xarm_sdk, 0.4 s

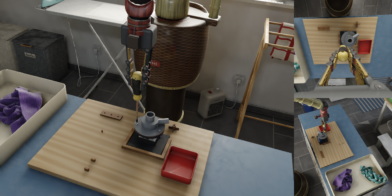R 631 128 290, 0 0 -100, -12 99 0, 31. Camera 1292 459 759, -74 -33 -59, -44 90 4
arm.set_servo_cartesian([631.1, 128.2, 289.9, -180.0, -0.2, -173.2])
arm.set_gripper_position(199)

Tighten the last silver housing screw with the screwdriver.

arm.set_servo_cartesian([628.7, 132.0, 290.0, -180.0, -0.3, -117.4])
arm.set_gripper_position(0)
